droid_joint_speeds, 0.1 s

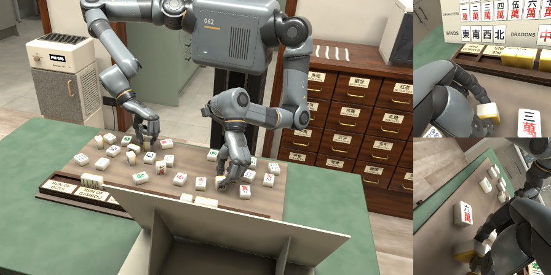R joints 53 83 -71 128 107 -30 -66, 473 -131 49, 32 16 -93, -15 98 11, 7, tips 16 29 123, 25 60 125, 6 44 72, -13 40 64. L joints 10 15 -29 115 -15 -95 89, 547 157 47, 23 -25 -94, -62 -78 6, 6, tips 16 -30 123, 25 -62 123, 6 -44 71, -13 -40 63. Torso joints 613. Base. Camera 1302 377 675, -79 -29 -53, -37 93 5

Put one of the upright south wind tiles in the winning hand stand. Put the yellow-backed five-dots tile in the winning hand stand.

[0.00, 0.31, -0.18, 0.41, -1.07, 0.60, 1.07, 1.00, 0.006, 0.008, -0.012, 0.000, 0.000, 0.000, 0.000, 0.000, -0.012, 0.000, 0.000, -0.010, 0.19, -0.05, 0.10, 0.11, 0.08, -0.27, -0.17, 1.00, 0.000, 0.000, 0.000, -0.001, 0.010, 0.008, 0.000, 0.000, -0.009, 0.000, 0.000, -0.017, 0.001, 0.000, 0.000, 0.00]
